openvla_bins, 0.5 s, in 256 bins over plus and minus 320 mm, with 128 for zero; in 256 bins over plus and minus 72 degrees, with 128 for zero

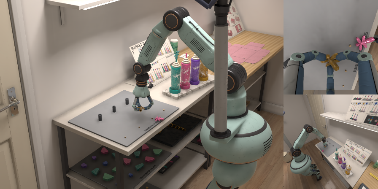R -4 84 2100, -2 91 42, 39 40 -83, 27, tips 0 -21 131, 20 11 131, -19 9 132. Base. Camera 1057, 0 -90 -44

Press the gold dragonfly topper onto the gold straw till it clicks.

147 103 137 119 183 162 20 128 130 127 126 127 126 131 127 126 128 128 128
